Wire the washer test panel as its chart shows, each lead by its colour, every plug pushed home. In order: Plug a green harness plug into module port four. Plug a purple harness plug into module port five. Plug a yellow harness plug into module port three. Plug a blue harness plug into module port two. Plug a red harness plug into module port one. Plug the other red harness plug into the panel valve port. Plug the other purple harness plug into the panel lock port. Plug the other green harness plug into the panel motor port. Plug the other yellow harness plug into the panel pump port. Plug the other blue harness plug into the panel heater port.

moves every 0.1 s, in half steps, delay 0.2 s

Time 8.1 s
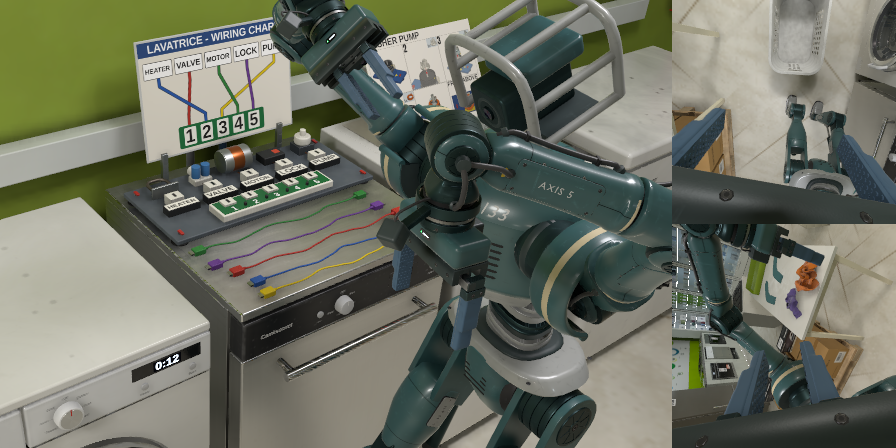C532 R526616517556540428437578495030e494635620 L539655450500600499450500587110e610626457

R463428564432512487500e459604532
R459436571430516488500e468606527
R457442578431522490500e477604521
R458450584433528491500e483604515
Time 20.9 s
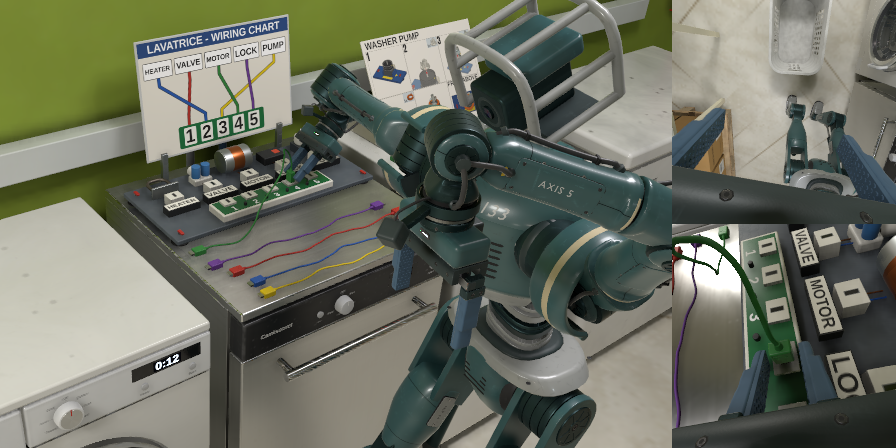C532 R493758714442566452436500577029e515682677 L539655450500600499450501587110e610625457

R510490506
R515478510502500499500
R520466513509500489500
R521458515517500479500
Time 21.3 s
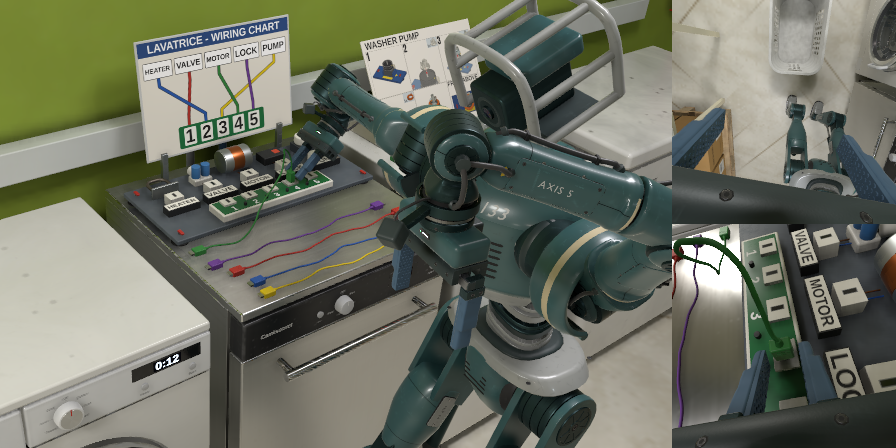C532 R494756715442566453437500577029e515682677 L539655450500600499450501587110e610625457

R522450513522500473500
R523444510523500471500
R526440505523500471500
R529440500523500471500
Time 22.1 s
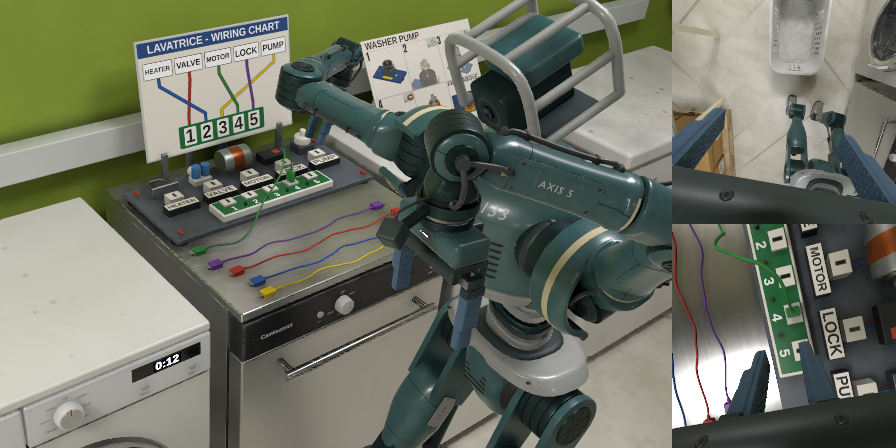C532 R506733717474594479437500578029e496676660 L539655450500600499450501587110e610625457

R551486467523500471500
R552504463523500469500
R548524464523500469500
R545536467523500469500
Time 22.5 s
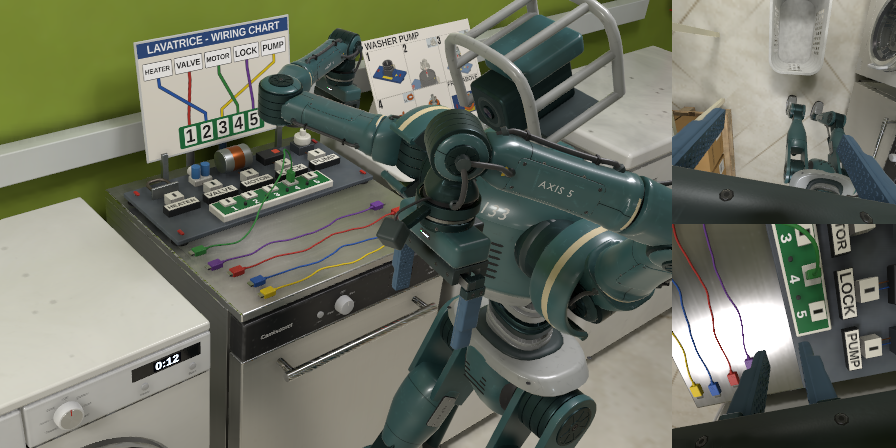C532 R518728710500600499437500578029e485680644 L539655450500600499450501587110e610625457

R542544470523500469500
R538550473523500471500
R533554477523500471500
R530556481525500468500
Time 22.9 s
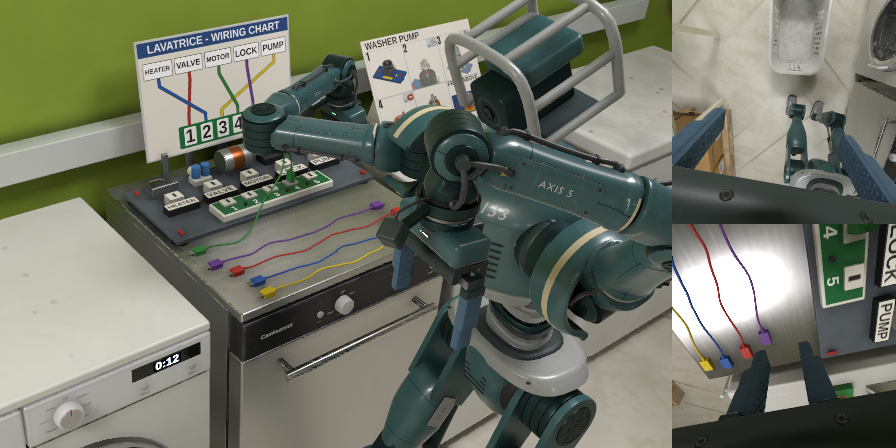C532 R526736704519597515437500578029e481687632 L539655450500600499450501587110e610625457

R527556484525500470500
R525558487523502471500
R523554494523502471500
R518548497525500470500
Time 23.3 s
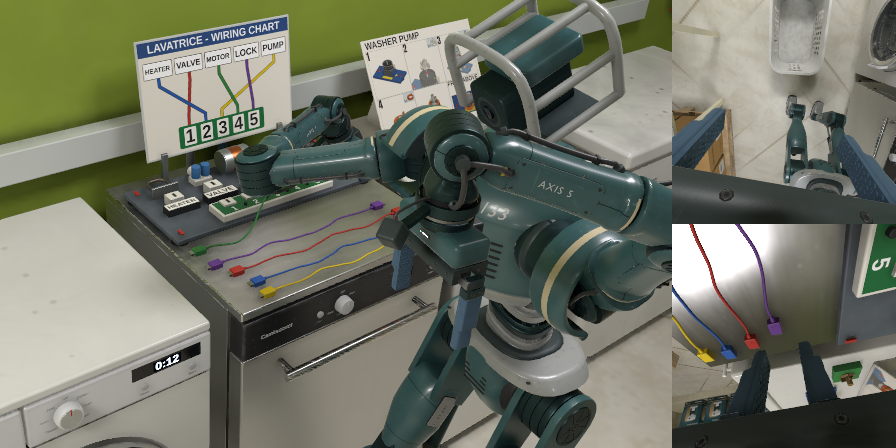C532 R534750700543584534438500578029e481705612 L539655450500600499450501587110e610625457

R515538500525500470500
R513532503523500471500
R512526507523500471500
R510520508522500473500
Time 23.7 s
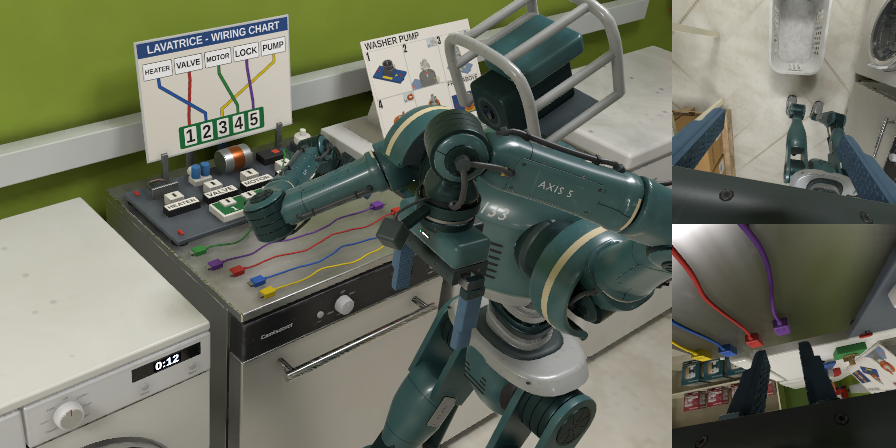C532 R537759700560564548438500578029e489721600 L539655450500600499450500587110e610625457

R507510504514500484500
R502502499505500495500
hold
hold
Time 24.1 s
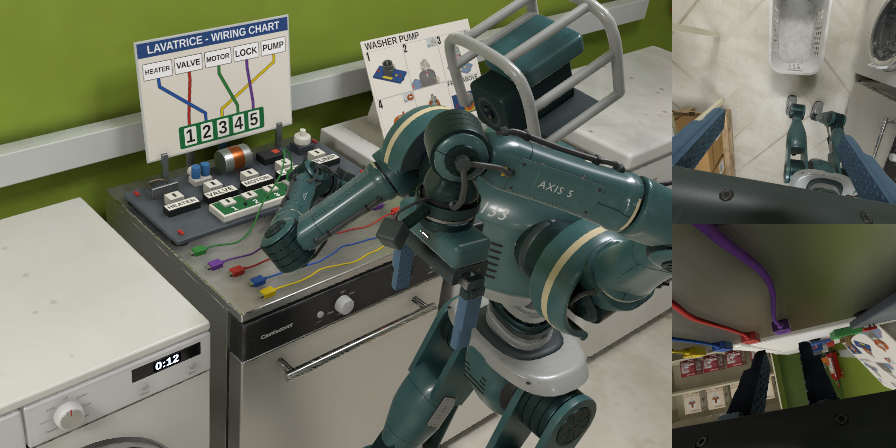C532 R539762701568550554438499578029e496730597 L539655450500600499450500587110e610625457

hold
hold
R514512513
R527524522500498500500
R527528524
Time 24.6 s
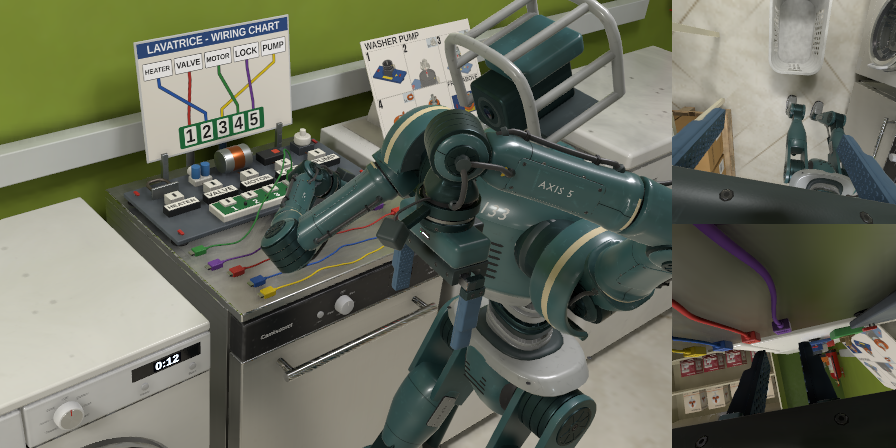C532 R539762701567550554438499578029e496730596 L539655450500600499450500587110e610625457

R522524519
R516518512
R513514509
R508510506
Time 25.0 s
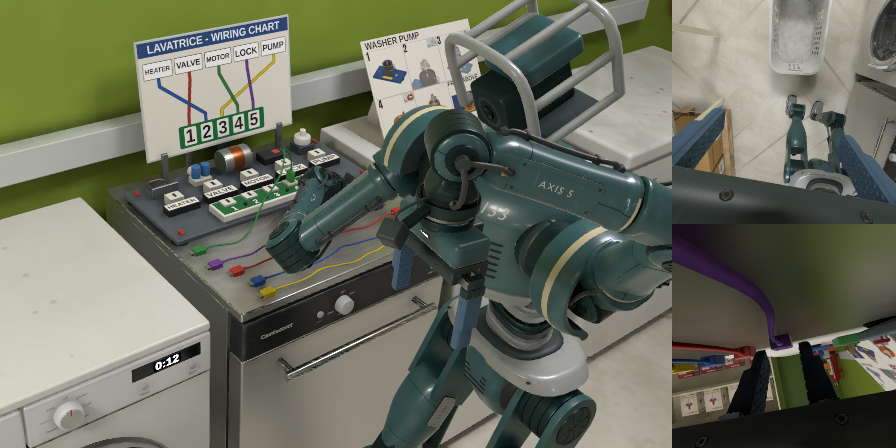C532 R545768706567550555437500578029e498734602 L539655450500600499450500587110e610625457

R503506503
R501502502
hold
hold
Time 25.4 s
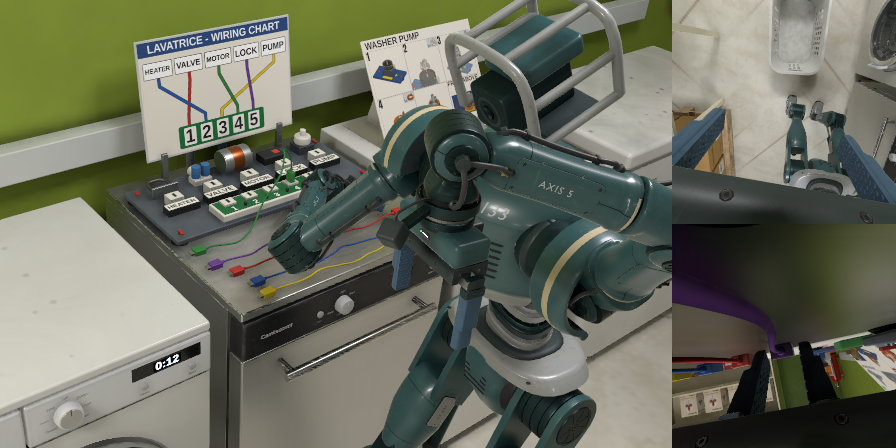C532 R546769707567550555437499578029e499735603 L539655450500600499450500587110e610625457

R500500500500500500470
hold
hold
hold
R500498500498500501500
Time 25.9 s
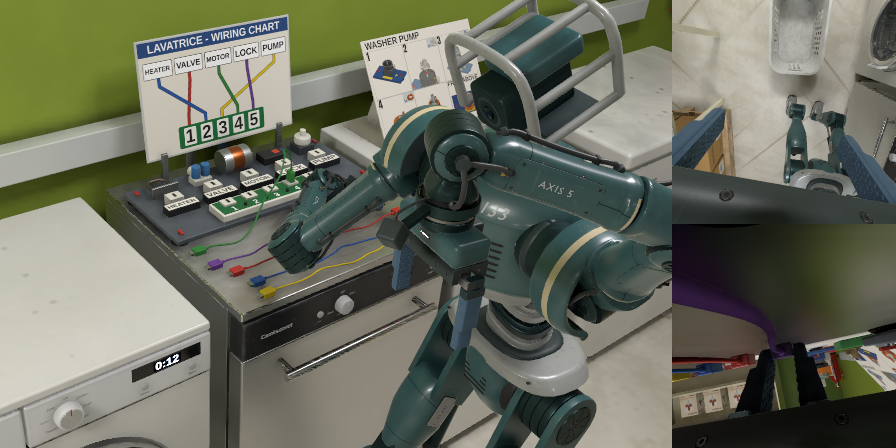C532 R546769707567550555437499578019e499735603 L539655450500600499450500587110e610625457

R500484500489500511500
R500468500482500524500
R499456502477500529500
R491450505477500529500
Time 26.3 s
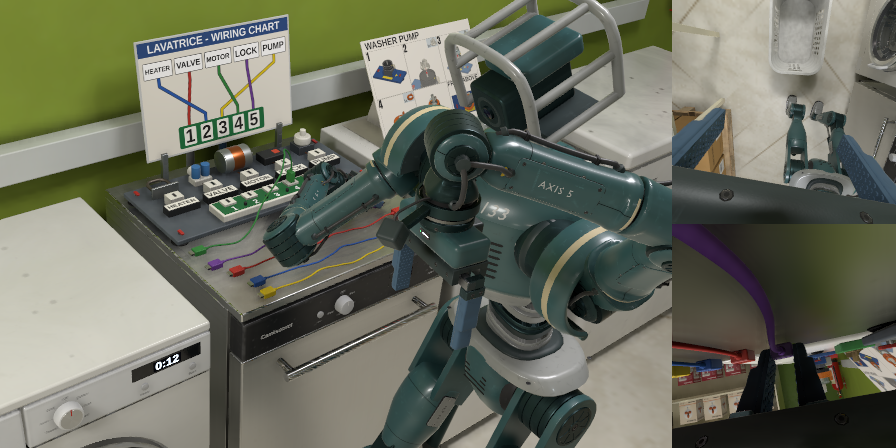C532 R546766707562560550437500578019e493729607 L539655450500600499450501587110e610625457

R479444508477500529500
R470442510476500527500
R459448515476500527500
R447454518477500529500
